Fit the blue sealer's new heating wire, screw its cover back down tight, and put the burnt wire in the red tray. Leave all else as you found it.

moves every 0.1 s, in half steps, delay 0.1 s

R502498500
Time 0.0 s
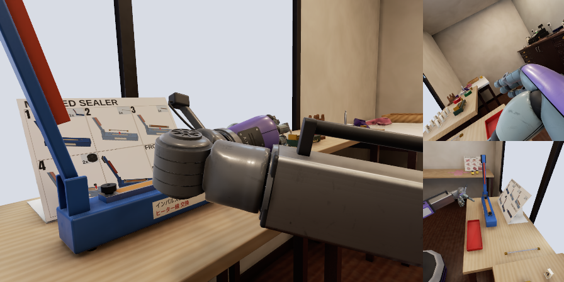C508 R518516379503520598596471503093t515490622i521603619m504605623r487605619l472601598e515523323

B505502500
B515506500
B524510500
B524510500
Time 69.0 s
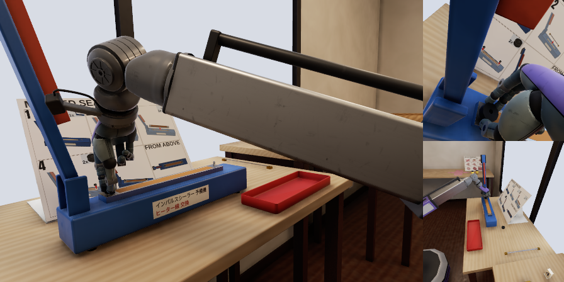C508 R451536372500600500443500582019t515530622i523565622m506563622r492529569l484530559e492494344

R500496500498388502500t501516494i499493498m500494498r500500497
R500496500498386502500t500506498i500497499m500498499r500501500l500500501
R502496500498396502500t501500500i500501500m500501500r500500502l500499501
R502496500500468502500t500499500
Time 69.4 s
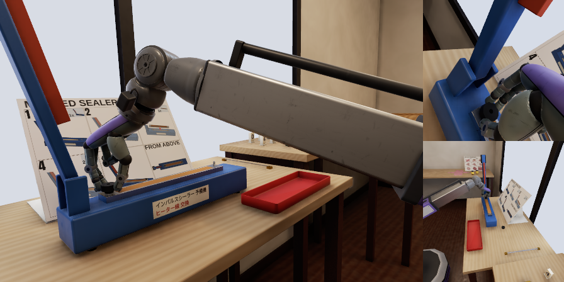C508 R451536372501600500401501516020t515530622i523565622m506564622r492529567l483531557e500494361

R502498500500552502500i500501500m500501500l500500501
R502498498500600500500t500500499i500501500m500501500
R502496500500610500500t501501500
R502496500500616500500t501501500
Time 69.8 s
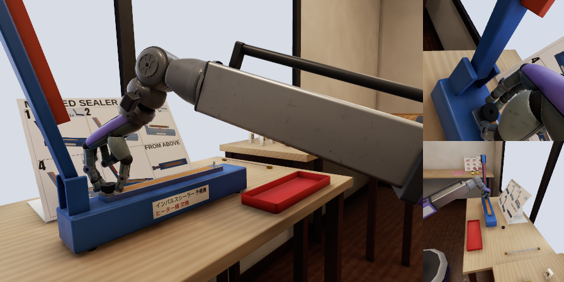C508 R451536372501600500405501530024t514527622i523567622m506566622r492529569l483530558e500494358

R502496500502614500500i501502501m500500501r500503509l499502512
R502496500502614500500i501499501m500497501
R502496500504604501500t501501500i500498501
R500496500504534501500t501502500i500497500m500499500
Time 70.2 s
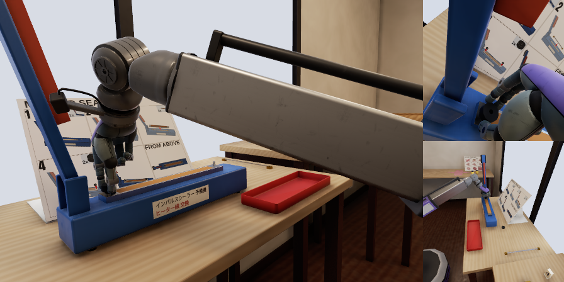C508 R451536372500600499456501590025t514527622i524568623m506566623r492531575l482531567e489494343

R500496500502448498500t501509498i499496499m500497499r500500499l501500500
R504496501500400500500t502517495i499493498m500494497r500499496l501499496
R504496501500390500500t501521492i499491497m500490495
R502496500500390502500i499491497r500499496l501499496
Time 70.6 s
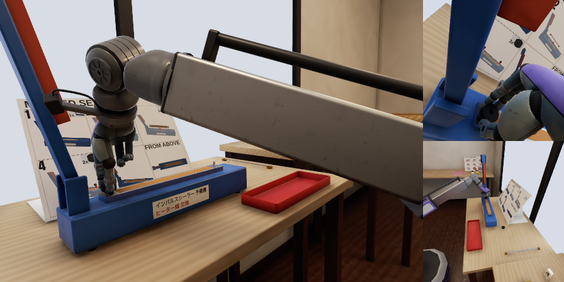C508 R451536372501600500442500582021t516529622i523565623m506565623r492531577l482532569e492494344

R502496500500388502500t500515494i499492498m500492496r500499497
R502496502498388502500t500506499i499498500m500497500r499500500l500500501
R502494502498398502500t500499500i500501500m500500501r500501502
R502494502498468502500i500501500m500501500r500501502
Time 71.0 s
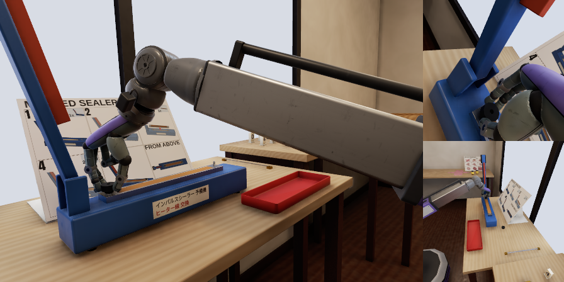C508 R451536372501600501401501516020t516530621i524565623m506565622r492530574l483531565e500494361

R502498500500552502500t500499500i500501500m500501500
R502498498500598500500i500501500m500502500
R502498498500612500500
R502496500500614500500m500501500
